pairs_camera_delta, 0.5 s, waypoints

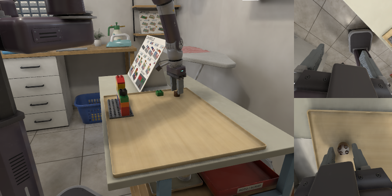R 149 -41 978, 12 90 41, 44 32 -84, 46. L -409 -363 1072, 1 93 36, 68 26 -69, 94. Base. Camera 362, -2 -93 -37

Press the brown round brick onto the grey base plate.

R: position x=+0 y=+7 z=+2 rotation rx=+0.1 ry=+0.0 rz=-0.1 grip=-27 | L: position x=+0 y=+0 z=+0 | base forward=+0 left=+0 turn_left=+0.0
